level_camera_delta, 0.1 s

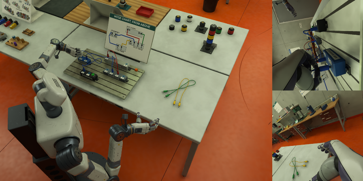R 24 1165 722, 33 38 86, 92 6 -38, 96, tips 15 -12 123, 21 106 124, 4 106 125, -13 107 122, -28 104 102. L -487 1307 1434, 73 49 48, -58 6 82, 0, tips 17 -42 106, 20 -49 107, 7 -45 62, -10 -42 56, -22 -42 51. Base. Camera 1400, -3 78 62, 100 4 0

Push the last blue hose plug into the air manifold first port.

R500500500 L498506499499500499500t505475479i506524478m500500500r500499500l501501500 B500500500
